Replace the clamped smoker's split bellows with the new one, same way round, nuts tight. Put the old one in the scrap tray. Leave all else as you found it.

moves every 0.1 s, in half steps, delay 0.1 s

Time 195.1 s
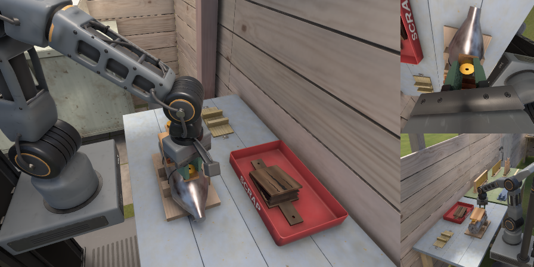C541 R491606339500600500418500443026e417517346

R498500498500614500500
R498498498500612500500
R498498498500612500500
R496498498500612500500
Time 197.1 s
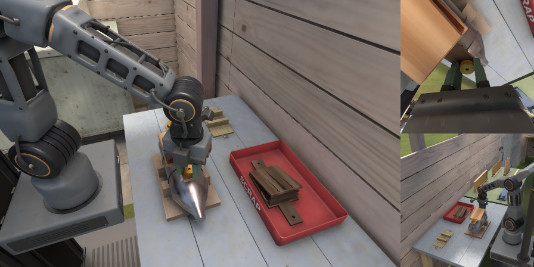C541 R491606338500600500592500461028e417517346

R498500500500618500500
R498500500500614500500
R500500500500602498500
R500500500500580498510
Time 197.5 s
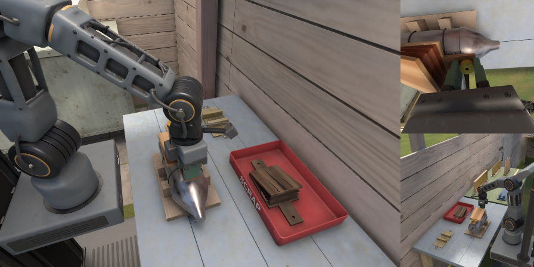C541 R491606338500600500534500406027e417517346

R500500500500550500506
hold
hold
hold
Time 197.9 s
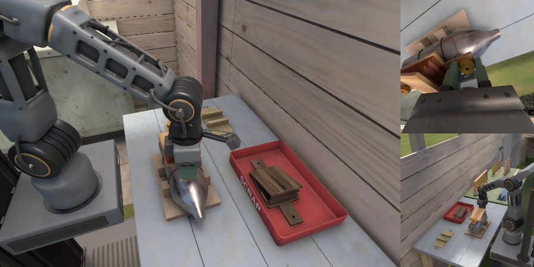C541 R491606338500600500506500400033e417517346

hold
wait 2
R500500500500462500500
R500500500500422500500
R500500500500402500500
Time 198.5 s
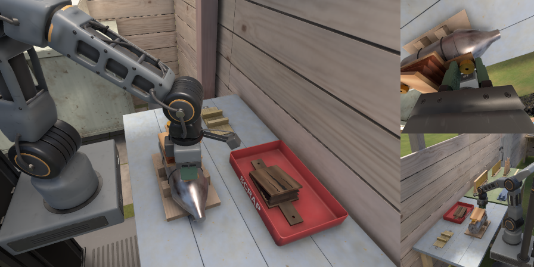C541 R491606338500600500516500401033e417517346

R500498500500394500500
R500498500500388500500
R500500500500390500500
R500500500500398500500
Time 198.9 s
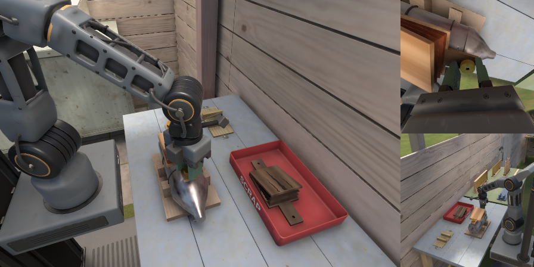C541 R491606338500600500581500441033e416517346

R500500500500410500500
R500500500500446500500
R500500500500480500500
hold
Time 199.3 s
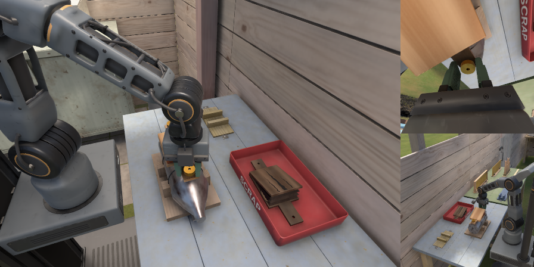C541 R491606338500600500600500499033e416517346

R500500500500500502467
hold
hold
hold
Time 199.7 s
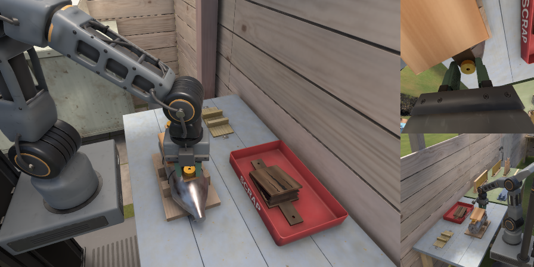C541 R491606338499600500600501501033e417517346

hold
hold
hold
hold
R498500500500538500500
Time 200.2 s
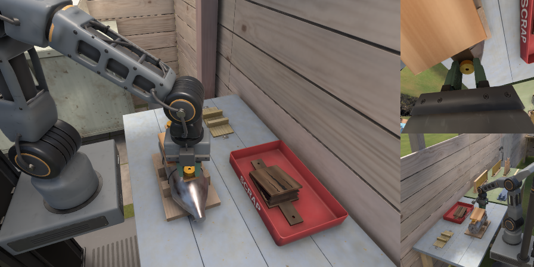C541 R491606338500600500600500500027e417517346

R498500500500578500500
R498500500500602500500
R498500500500614500500
R498500500500618500500
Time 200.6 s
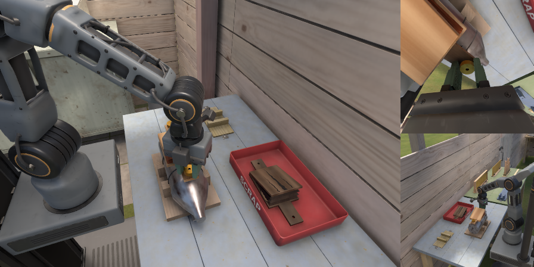C541 R491606338500600500585500448027e417517346

R498500500500614500500
R498500500500610500500
R498500500500594500510
R500500500500558500506
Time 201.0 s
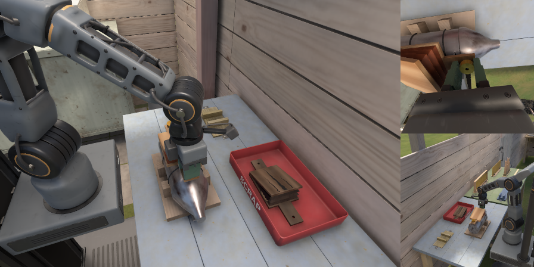C541 R491606338500600500531500405027e417517346

R500500500500526500500
hold
hold
hold
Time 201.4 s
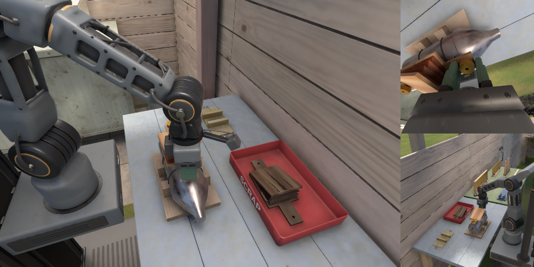C541 R491606338500600500506500400033e417517346

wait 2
R500488500
R500472500500500500540
R494456501500500498540
R484446502500500500540
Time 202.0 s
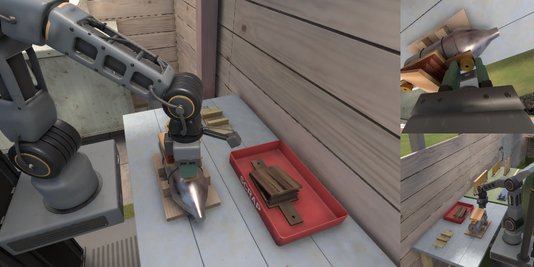C541 R491602338500600500506500400033e414516346

R468434503500500500540
R453432503500500500540
R449436505500500500540
R453446505500500502534
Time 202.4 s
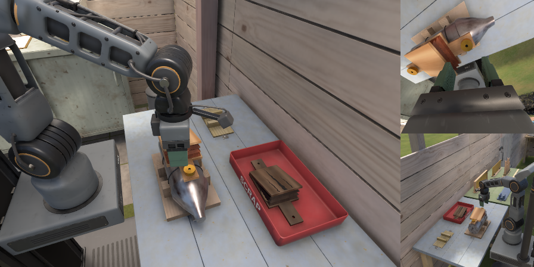C541 R483588339501600500506500400065e400516348

R465464504
R476478502
R488490501
R496498500
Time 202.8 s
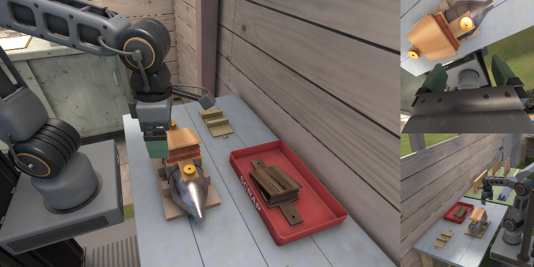C541 R477581340500600500506500400094e394517348

hold
hold
hold
hold
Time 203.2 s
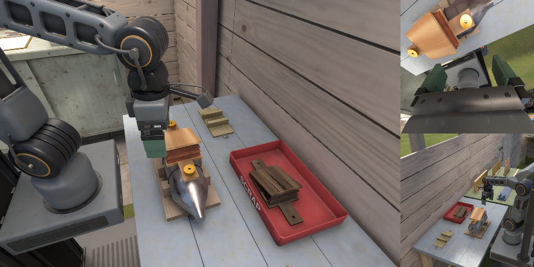C541 R476581340500600500506500400094e393517348

hold
hold
hold
hold
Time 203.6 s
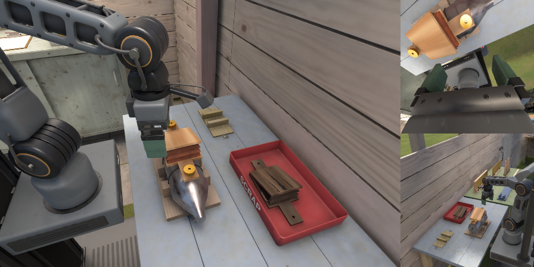C541 R476581340500600500506500400094e393517348

done
